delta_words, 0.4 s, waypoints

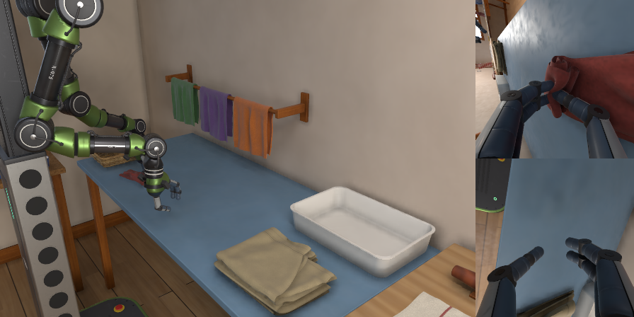R -250 690 1304, 27 85 44, 43 -52 74, 34, tips 0 -26 146, 12 25 146, -12 25 146. L -417 777 1736, 42 62 -67, -33 79 52, 0, tips 0 5 141, 12 -9 145, -12 -9 145. Base. Camera 811, -1 38 93, 100 3 0

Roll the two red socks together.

R open 1t500500500i500500500m500500500 L left 4 up 6 away 5 open 26t500521506i500486502m500486502 B500500500
